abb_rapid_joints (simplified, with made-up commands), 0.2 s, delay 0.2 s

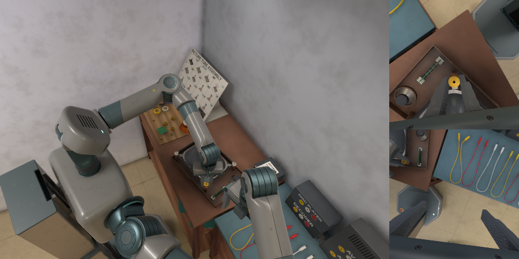R joints 124 76 -81 129 -55 115 -118, 348 -400 379, 0 0 -100, 0 -100 0, 128. L joints 100 -2 -108 103 96 -70 -24, 459 -126 91, 0 0 -100, -80 60 0, 25. Torso joints 633. Base. Camera 54 -508 1144, 42 50 -76, 78 -63 2
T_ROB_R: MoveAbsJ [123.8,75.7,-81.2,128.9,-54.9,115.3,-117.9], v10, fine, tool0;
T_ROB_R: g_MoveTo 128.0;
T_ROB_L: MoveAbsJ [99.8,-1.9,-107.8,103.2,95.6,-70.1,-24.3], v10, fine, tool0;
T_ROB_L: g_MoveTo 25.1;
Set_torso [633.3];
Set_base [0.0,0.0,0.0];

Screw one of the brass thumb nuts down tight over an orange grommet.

T_ROB_R: MoveAbsJ [123.9,75.6,-81.2,128.8,-54.8,115.4,-117.9], v10, fine, tool0;
T_ROB_L: MoveAbsJ [98.1,-1.4,-106.0,103.1,94.4,-72.4,-82.7], v40, fine, tool0;
T_ROB_L: g_MoveTo 15.3;
Set_torso [632.1];
Set_base [0.1,-0.2,0.0];
